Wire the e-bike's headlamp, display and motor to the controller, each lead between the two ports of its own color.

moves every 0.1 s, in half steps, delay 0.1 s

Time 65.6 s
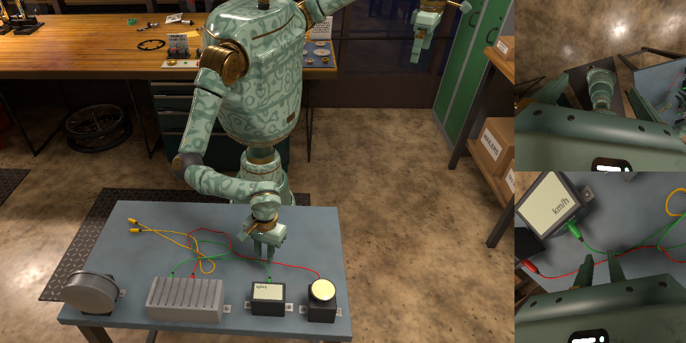C540 R493719412495599488411501546025e438673462 L618616519500600499444499417110e601578589

R392502543502532500500e416482558
R390504543500530500500e425484565
R390504543500530502500e432484572
R390504543502530502500e442486575
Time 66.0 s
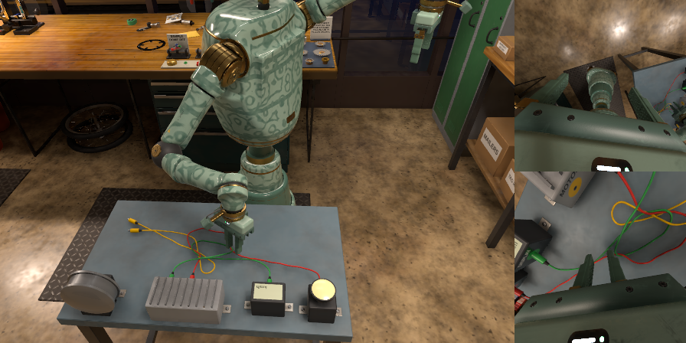C540 R471718421493599490423501564025e422671476 L618616519500600499444499417110e601578589

R390504541502532500500
R388506541500532500500
R388508541500530502500
R388508541500530502500
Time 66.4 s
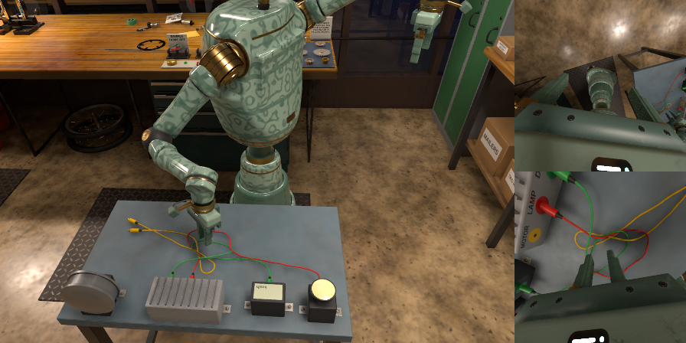C540 R448718430491599492439501580025e412670493 L618616519500600499444499417110e601578589

R388508541500530502500e476482575
R390506541500530502500e484484572
R390508541500530500500e487482566
R390510541500530500500e489480558
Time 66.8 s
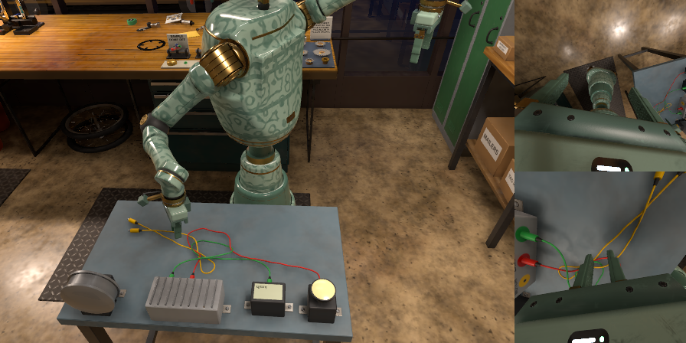C540 R425719438489599494458500591025e408667509 L618616519500600499444499417110e601578589

R390510541500530500500e490480550
R394510540500530502500e493482541
R400512538500530502500e494484533
R411516532500530500500e495488523
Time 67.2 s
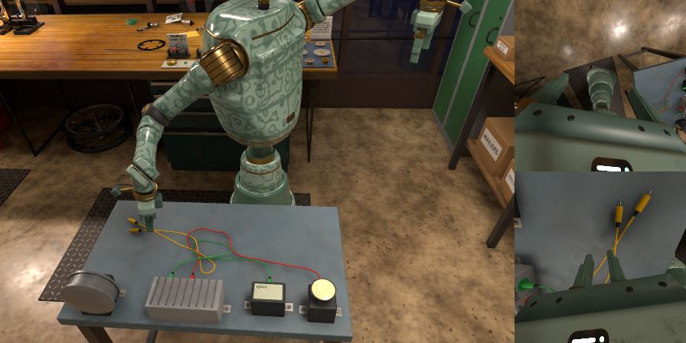C540 R403720447488599497478500598025e407665520 L618616519500600499444499417110e601578589

R435518526500530500500e497492512
R454518517500528502500
R477512509500516502500
R492506503500506500500
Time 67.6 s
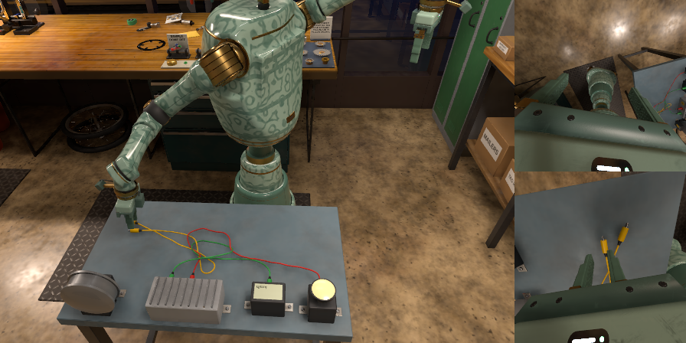C540 R389723453487599500499500600025e407664523 L618616519500600499444499417110e601578589

hold
hold
hold
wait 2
R500522504
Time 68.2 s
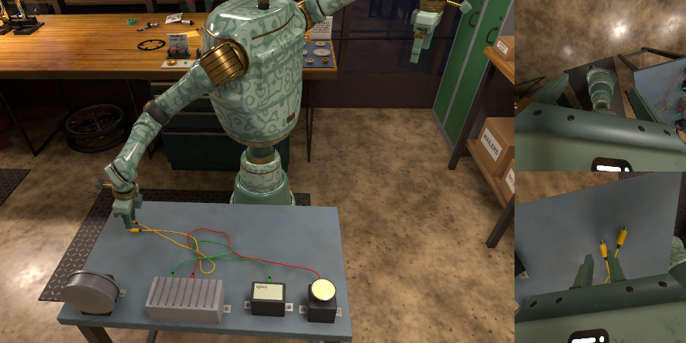C540 R388724453487599500502500600025e407665523 L618616519500600499444499417110e601578589

R501542508
R501550508
R500544504
R500534500
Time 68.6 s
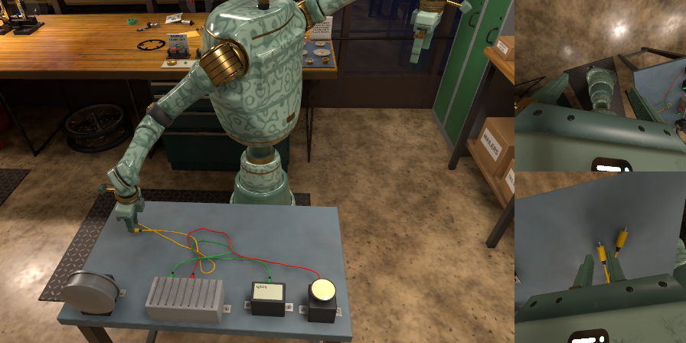C540 R388730454488599501502500600025e409667523 L618616519500600499444499417110e601578589

R498524500
hold
R500506498
hold
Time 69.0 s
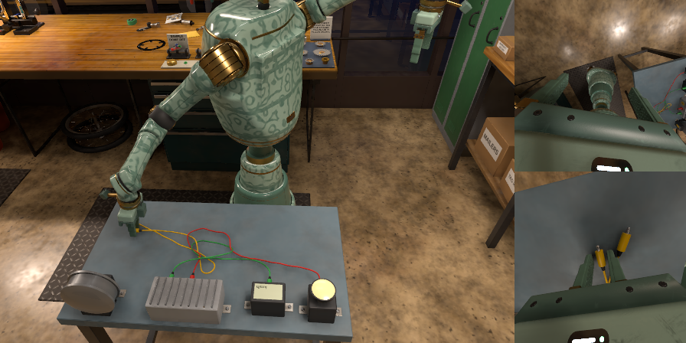C540 R388735454487599501502500600025e411669523 L618616519500600499444499417110e601578589

R500502500500498500475
hold
hold
hold
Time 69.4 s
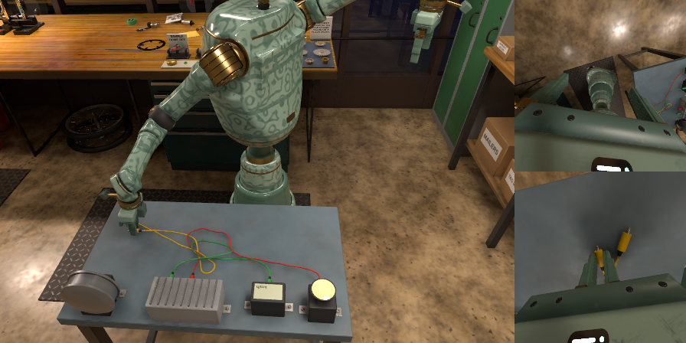C540 R388735454487599500501500600013e411669523 L618616519500600499444499417110e601578589

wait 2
R502486498500492500500
R509468495500484502500
R524454485500474500500
R542448477500466500500e480478498
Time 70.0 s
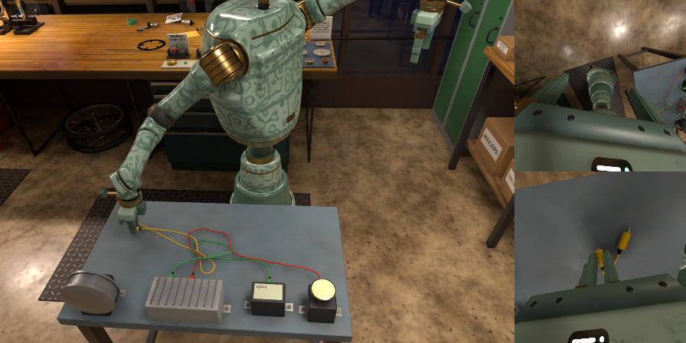C540 R389731454487599500496500600012e410668523 L618616519500600499444499417110e601578589

R557452467500462500500
R564462464500464500500
R570474460500464500500
R572480459500464500500
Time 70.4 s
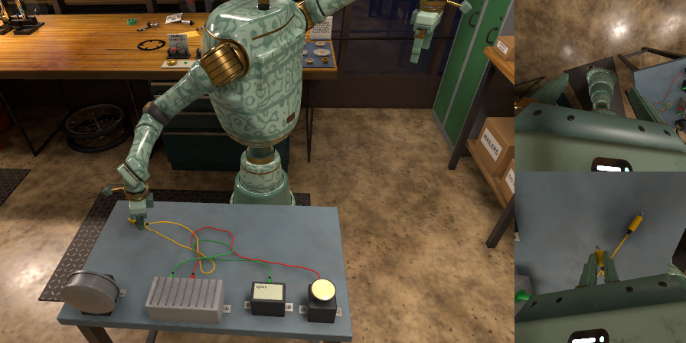C540 R398722448487599496474500597012e407665521 L618616519500600499444499417110e601578589

R572486457500464500500e491494455
R573488455500462500500e494498450
R573492455500462500500e496498446
R573496455500462500500e497496442
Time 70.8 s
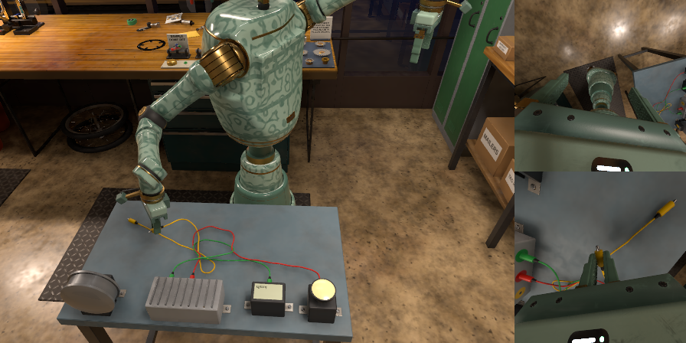C540 R414717438489599493447500585012e405665513 L618616519500600499444499417110e601578589

R573500455500464498500e501498439
R573502455500464498500e505498437
R573504455500464500500e509500435
R571506454500464500500e513500434
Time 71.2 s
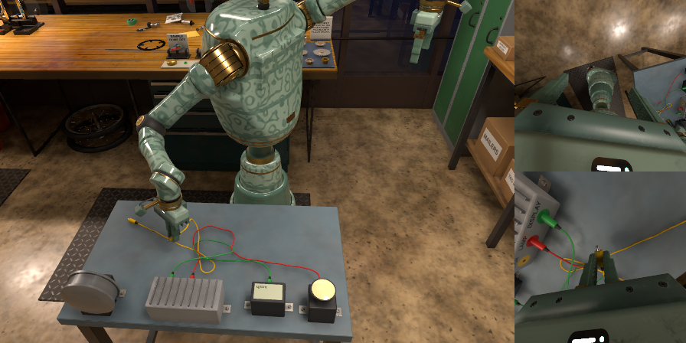C540 R430716429491599491426500567012e407666500 L618616519500600499444499417110e601578589

R571510454500464500500e516500434
R571512452500464500500e521500435
R569516452498464500500e525502437
R567520450498462498500e529502440
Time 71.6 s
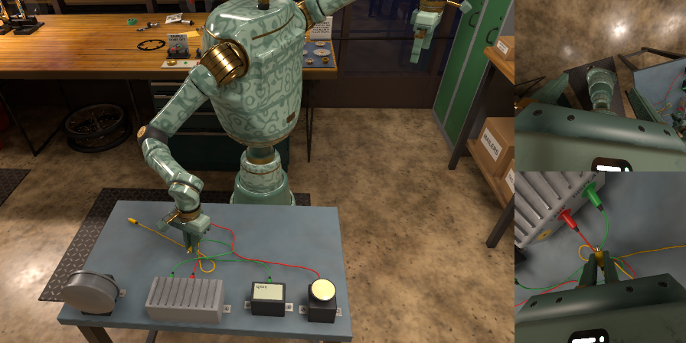C540 R443718421493599489413499549012e411667487 L618616519500600499444499417110e601578589

R562526448500462498500e534504444
R553530452500464500500
R536532462498470500500
R517528474498476500500
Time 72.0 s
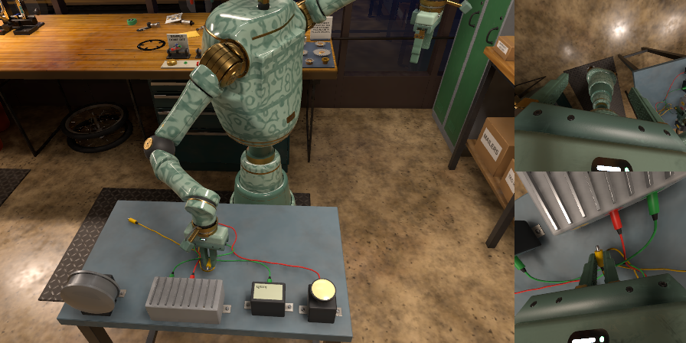C540 R456722410497599488403500523012e419669475 L618616519500600499444499417110e601578589

R505516487498486498500
hold
R500504500
R500504500500500500500
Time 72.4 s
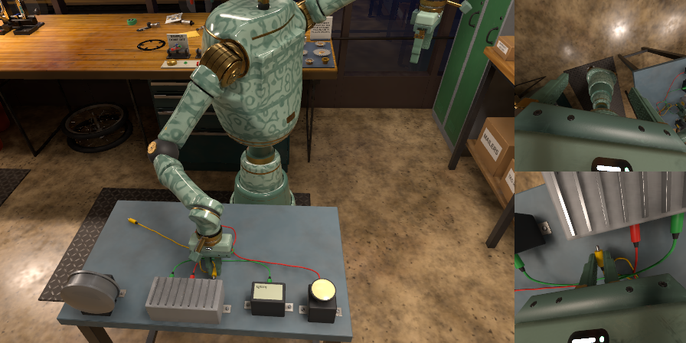C540 R460726406499599487400500509012e421669473 L618616519500600499444499417110e601578589

hold
hold
hold
R497502492
R496502484
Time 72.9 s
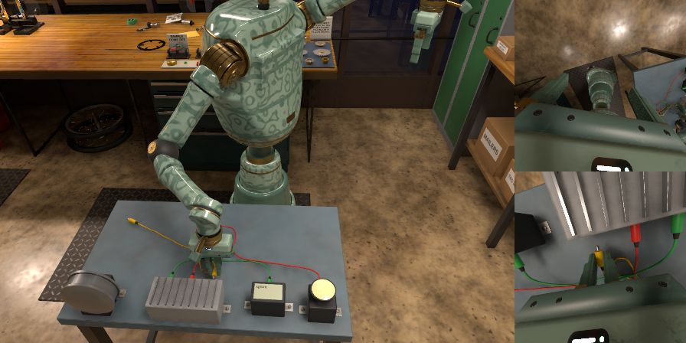C540 R460726405499599487400500508012e421669473 L618616519500600499444499417110e601578589

R496502482
R498504484
R498506484
R498508484
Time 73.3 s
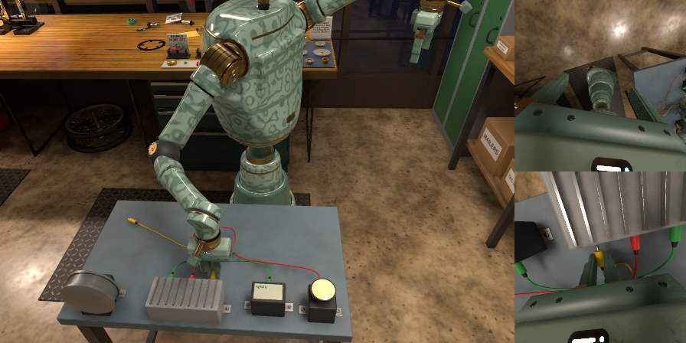C540 R459727402499599487400500509012e422669471 L618616519500600499444499417110e601578589

R498506482
R498502482
R497500478
R499500476
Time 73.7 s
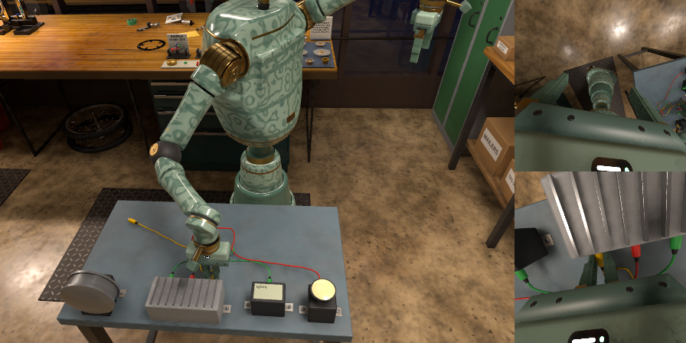C540 R459727399499599488400500509012e424669469 L618616520500600499444499417110e601578589

R500500480
hold
hold
hold
R499502490
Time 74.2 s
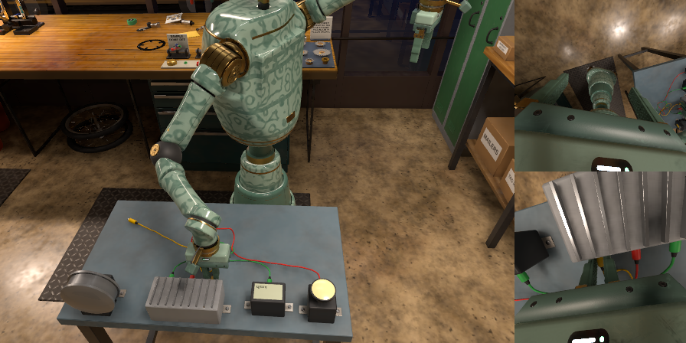C540 R459727398499599489400500508012e425668467 L618616520500600499444499417110e601578589

R500502496
R500502498
R500502500
R500502500
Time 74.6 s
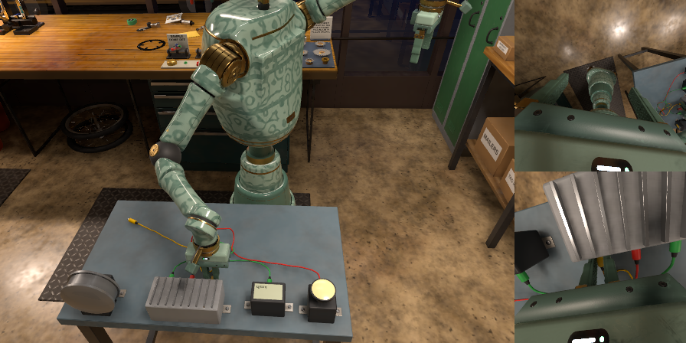C540 R459727398499599488400500508012e424668468 L618616519500600499444499417110e601578589

hold
hold
R500502500500500500519
hold
hold
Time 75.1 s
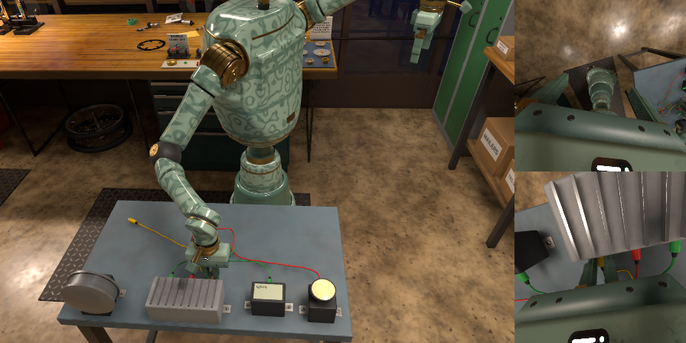C540 R459727398499599487400500508014e424668468 L618616519500600499444499417110e601578589

hold
R497494506
R493480513
R485470524500508500500
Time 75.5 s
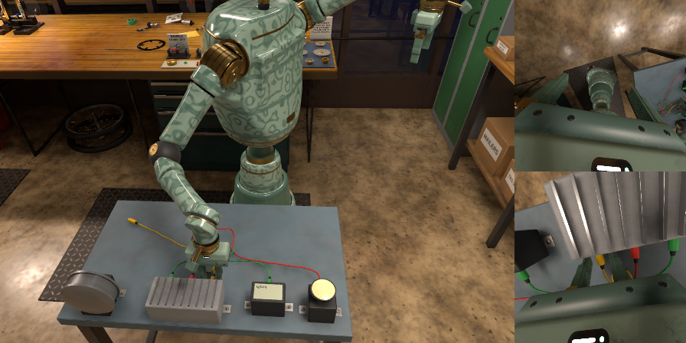C540 R458726399499599487400500508031e424668468 L618616519500600499444499417110e601578589

R472468535500524500500
R459470545500536500500
R453476548502540500500
R449482548502540500500e467492544
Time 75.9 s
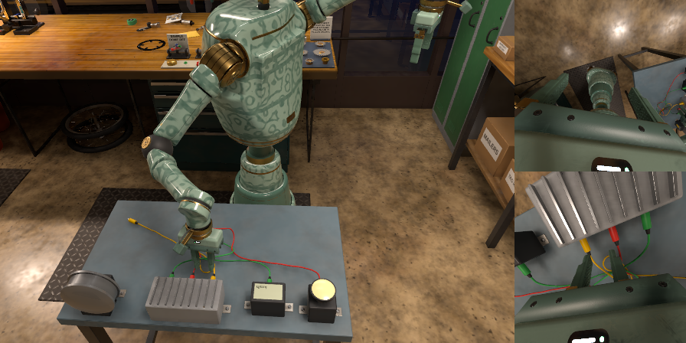C540 R453719405497599487403500523031e417666474 L618616519500600499444499417110e601578589

R447486546502540500500
R445490547500540498500
R443492547500540500500
R443496547502540500500
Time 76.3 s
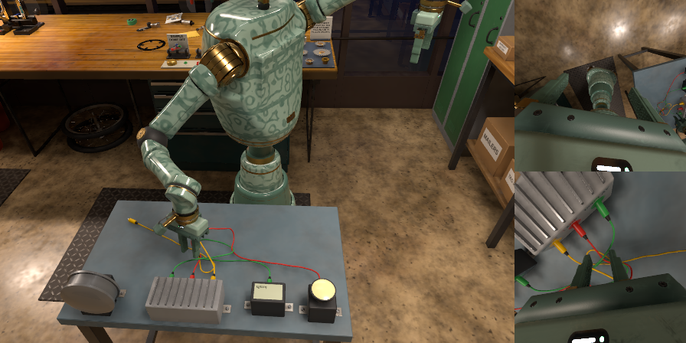C540 R441715416494599488415501553031e411666484 L618616519500600499444499417110e601578589

R445496547502540500500
R445498547500540500500
R443498545500540500500e482490550
R441500545502540500500
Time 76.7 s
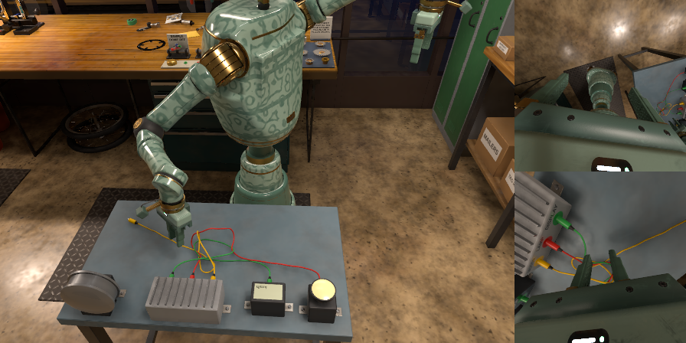C540 R429713426490599491434500575031e406664496 L618616519500600499444499417110e601578589

R443502547502540500500
R443504547500540500500
R443504545500540500500
R443504545500540500500e493488547
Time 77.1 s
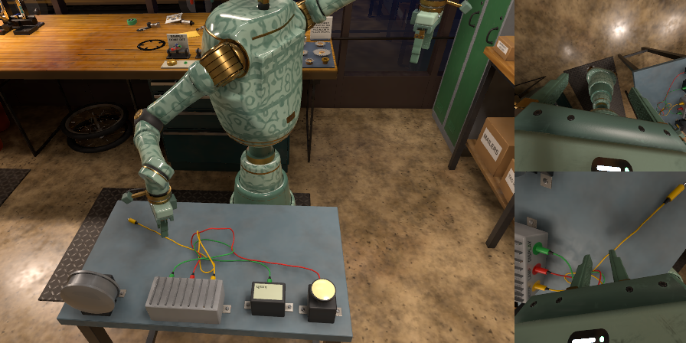C540 R418713436489599494458500591031e404663506 L618616519500600499444499417110e601578589

R441506545500540500500e508506547
R441508545500540500500e513514545
R443510545500540500500e507504541
R443510545500540500500e500492538
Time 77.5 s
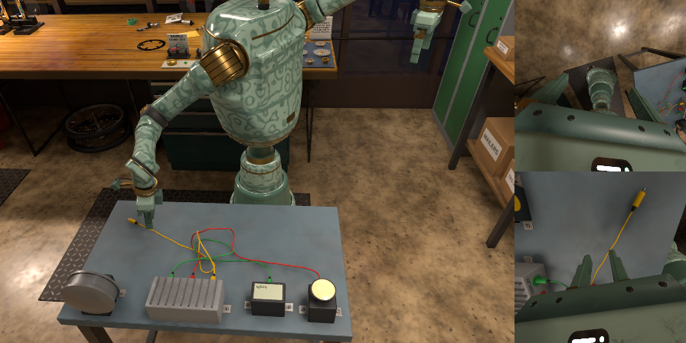C540 R407714444488599497482500598031e406665517 L618616519500600499444499417110e601578589

R443512545500540500500e498486534
R443514545500540500500e500488532
R443518545500540500500e501490530
R445522543500540500500e503494526
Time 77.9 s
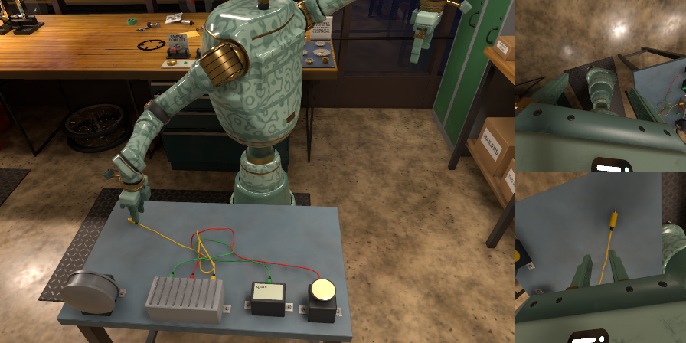C540 R394716455488599502515500599031e407665524 L618616519500600499444499417110e601578589

R447526542500538500500e503496522
R454532536500536500500e504500516
R467534526500534500500e505504506
R482530514500524500500
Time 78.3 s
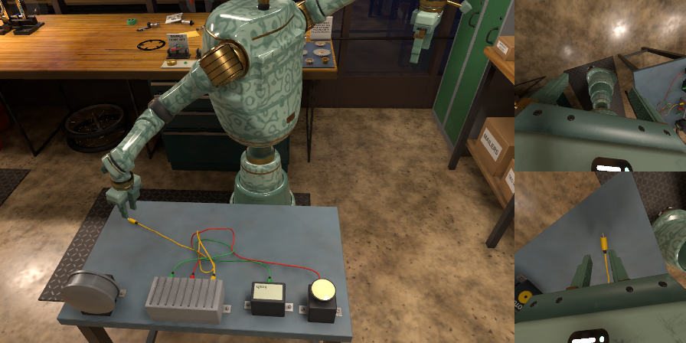C540 R384721463489599505541500591031e409665529 L618616519500600499444499417110e601578589

hold
hold
R500502500500500500500
hold
hold
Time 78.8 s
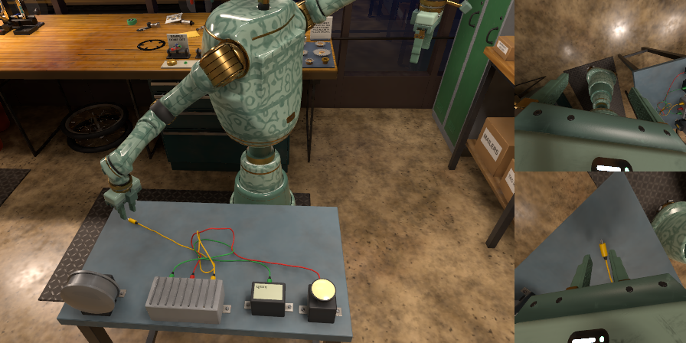C540 R383724464489599506548500588031e411667529 L618616519500600499444499417110e601578589

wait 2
R502522504
R505542507
R505548507
R500544504
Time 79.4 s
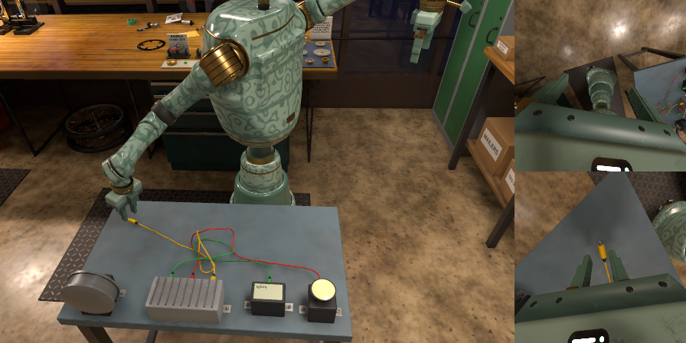C540 R384727465489599506548500588031e412669529 L618616519500600499444499417110e601578589

R498534500
R498524500
R500514500
hold
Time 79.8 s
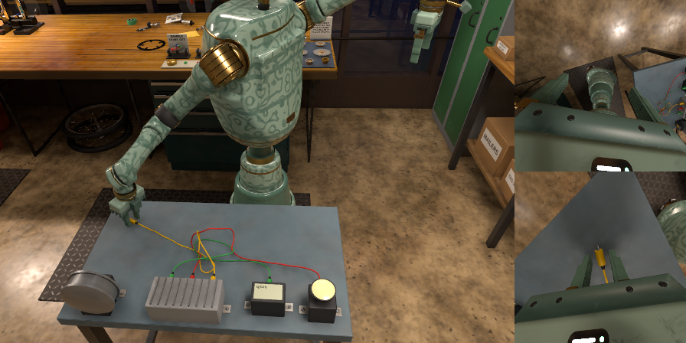C540 R384734465489599506548500588031e414671528 L618616519500600499444499417110e601578589

hold
R500502498500500500468
hold
hold
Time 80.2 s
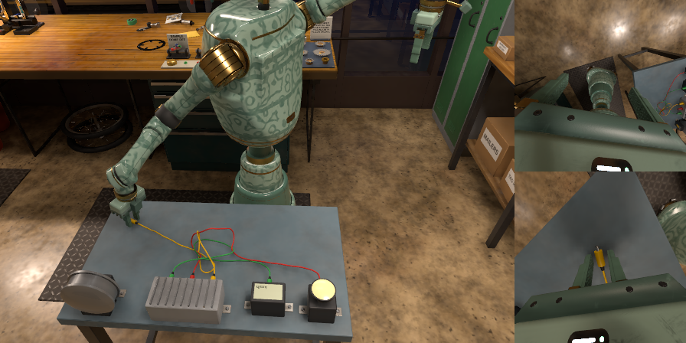C540 R384735465489599506548500588013e414671528 L618616519500600499444499417110e601578589

hold
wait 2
R498488498500492500500
R499474494500482500500
R498468486500472502500
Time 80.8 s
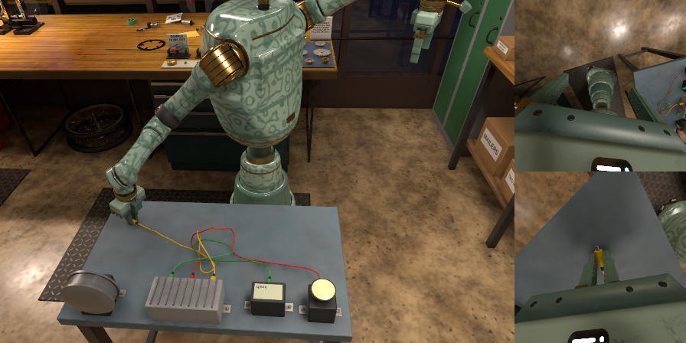C540 R384734465489599506546500589012e414671528 L618616519500600499444499417110e601578589

R500472480500466502500
R499476474500462500500
R499480470500462500500e482484486
R498484466500462500500e486488480
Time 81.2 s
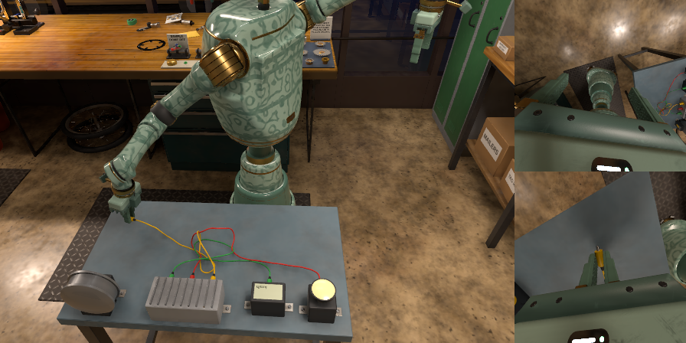C540 R384728462487599504528500596012e411667528 L618616519500600499444499417110e601578589

R498488464500462500500
R498490462500460500500
R500492462500460502500
R500494462500462502500
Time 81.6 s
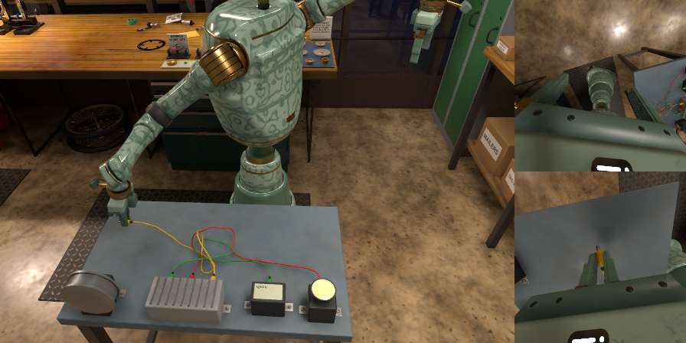C540 R383724455487599500501500600012e408666523 L618616519500600499444499417110e601578589

R498496464498462500500
R498496464498462500500
R498496462500462502500
R499498460500462502500e490494469
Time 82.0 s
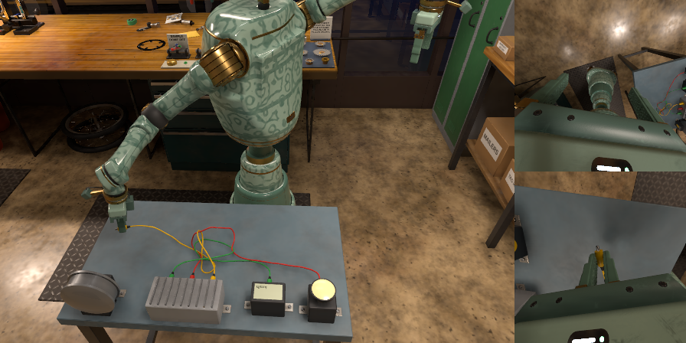C540 R383723447488599496473500596012e406665518 L618616519500600499444499417110e601578589

R499500460500462500500
R499502460498462500500
R500502462500460502500
R500504462500460502500
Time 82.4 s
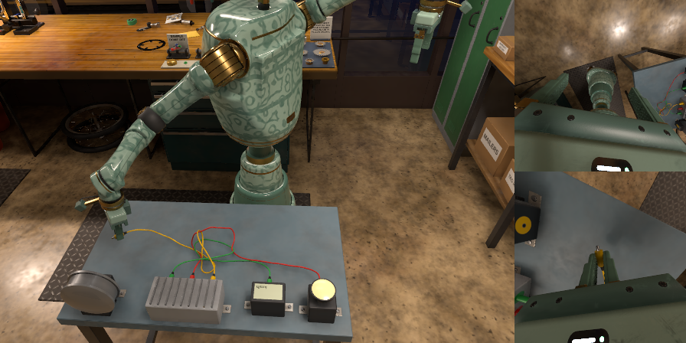C540 R383722437490599493444500583012e405664511 L618616519500600499444499417110e601578589

R500504462500462500500
R500504462498462500500
R500504462498462502500
R500506462500462502500
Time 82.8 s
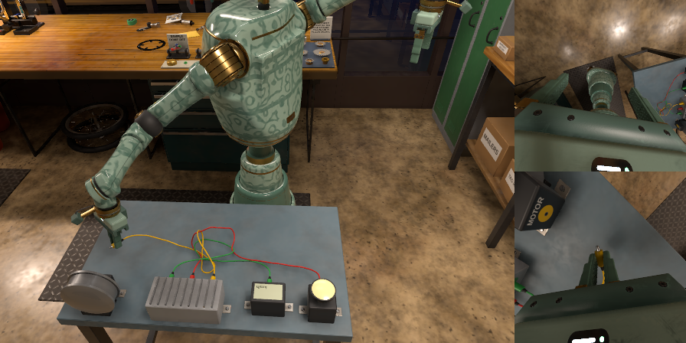C540 R383722429492599490423500564012e404663504 L618616519500600499444499417110e601578589

R498508462500462502500
R498508462500462500500
R500508464500462500500
R500510464498460502500
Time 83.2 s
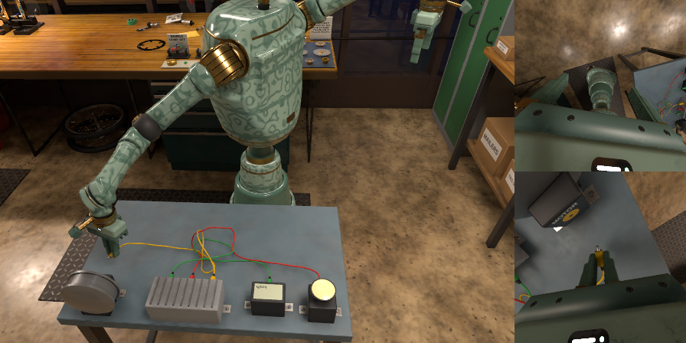C540 R383723422494599489410500544012e405662497 L618616519500600499444499417110e601578589

R500512464498462502500
R498514466500468502500
R499514470500474500500
R498510482500484500500
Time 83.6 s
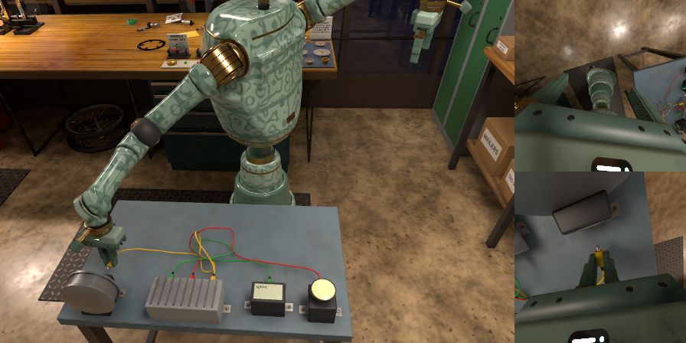C540 R383725414498599487401500515012e406661488 L618616519500600499444499417110e601578589

hold
hold
hold
hold
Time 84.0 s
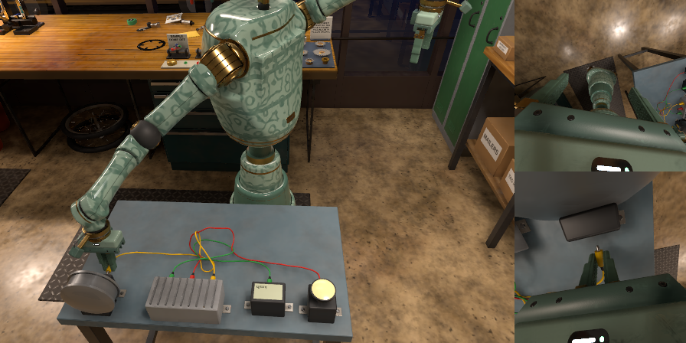C540 R383726412499599487400500508012e407661486 L618616519500600499444499417110e601578589

hold
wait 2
R497502492
R496502484
R498502482
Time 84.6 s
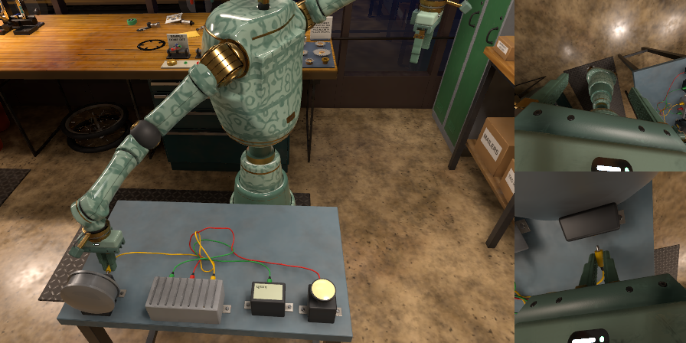C540 R382726412499599487400500509012e407661485 L618616519500600499444499417110e601578589

R498504484
R496506486
R496506482
R498506482
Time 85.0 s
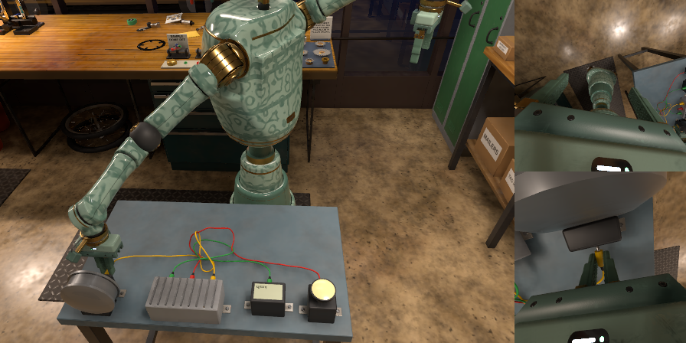C540 R382727408499599487400500508012e408660481 L618616519500600499444499417110e601578589

R498504482
R499500478
R499500474
hold
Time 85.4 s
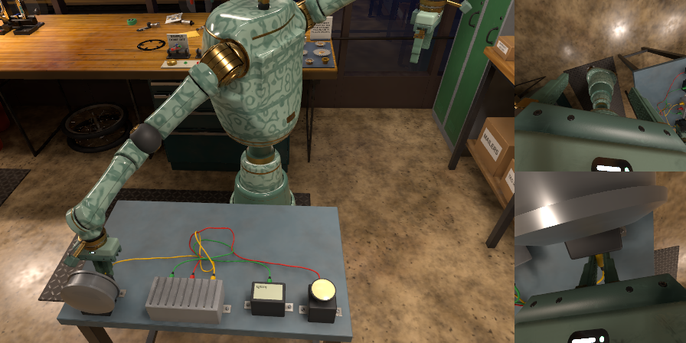C540 R382727406499599489400500508012e409659476 L618616520500600499444499417110e601578589

hold
hold
R499500488
R499500494
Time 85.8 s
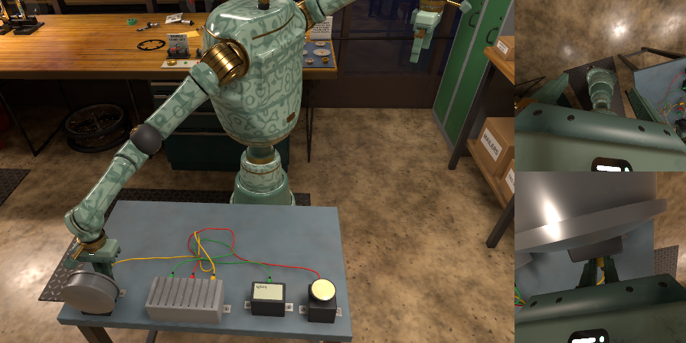C540 R381727405499599490400500508012e410658475 L618616520500600499444499417110e601578589

R500500498
R500500500
hold
hold
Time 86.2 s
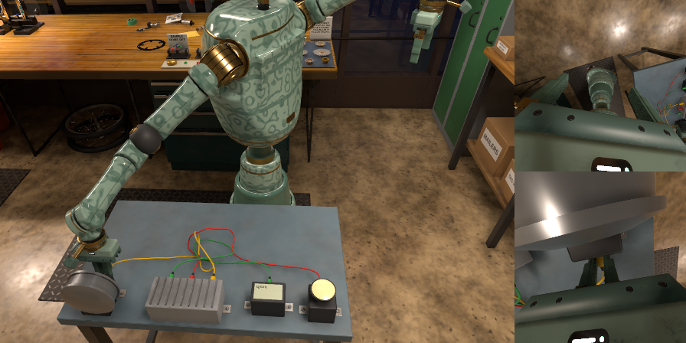C540 R381727405499599488400500508012e409659477 L618616519500600499444499417110e601578589

R500500498498500500520
hold
hold
hold
